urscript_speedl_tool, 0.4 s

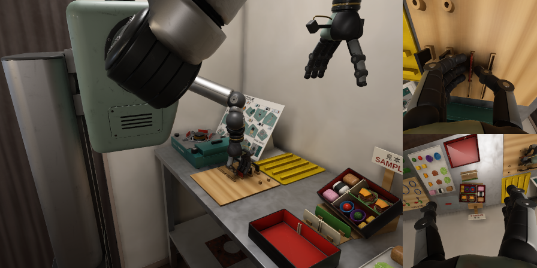R 335 98 671, 0 100 0, -34 0 94, 126, tips 0 -75 145, 23 74 147, 0 74 147, -23 74 147. L 150 545 1014, 9 99 5, -88 10 -46, 14, tips 0 17 145, 23 -15 147, 0 -15 146, -23 -15 146. Base. Camera 1432, -1 34 94, 100 3 0

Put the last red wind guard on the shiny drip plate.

speedl(in_tool([0.000, 0.000, 0.000, 0.00, 0.00, 0.00]), a=5) # right
rq_move(0) # right
set_thumb([0.000, 0.000, 0.000]) # right
set_index([0.000, 0.000, 0.000]) # right
set_middle([0.000, 0.000, 0.000]) # right
set_ring([0.000, 0.000, 0.000]) # right
speedl(in_tool([0.000, -0.001, 0.001, 0.00, 0.00, 0.00]), a=5) # left
rq_move(249) # left
set_thumb([0.000, -0.017, 0.000]) # left
set_index([0.000, 0.019, 0.000]) # left
set_middle([0.000, 0.012, 0.000]) # left
set_ring([0.000, 0.015, 0.000]) # left
set_base([0.000, 0.000, 0.000])
